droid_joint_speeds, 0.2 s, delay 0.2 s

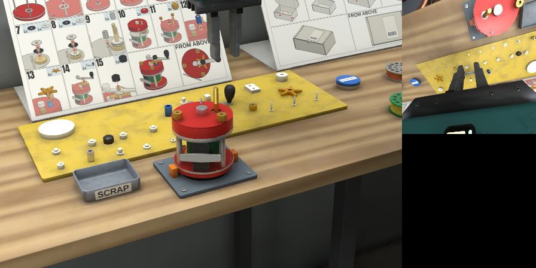R joints -18 2 100 0 79 40, 642 192 162, 0 -1 -100, 36 93 -1, 23. Base. Camera -62 898 515, 66 -60 -45, -69 -73 -3

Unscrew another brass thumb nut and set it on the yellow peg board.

[-0.26, 0.04, -0.04, -0.02, 0.00, 2.07, 0.79, 0.000, 0.000, 0.00]
